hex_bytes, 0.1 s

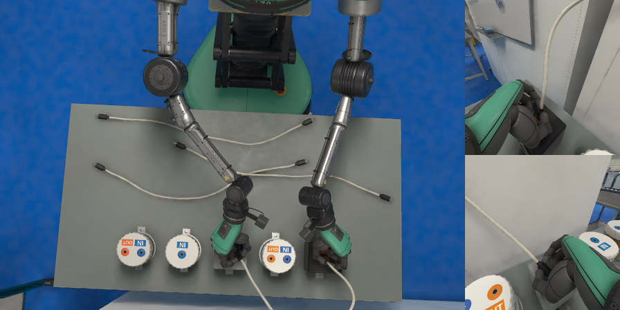R 41 1373 -70, 37 78 -51, -75 -8 -66, 3, tips 20 32 108, 19 55 107, 6 46 62, -10 44 55, -23 43 50. L 275 1376 -85, -19 78 -59, -89 12 44, 2, tips 20 -35 106, 19 -58 107, 6 -45 63, -10 -43 56, -22 -42 51. Base. Camera 1474, 2 99 15, 100 -2 0

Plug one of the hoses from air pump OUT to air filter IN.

800800800800800800FFF8008008008008008008007F380E8027FE816800800800800800800800800800FFF800800800800800800800800800800800800800800800800800800
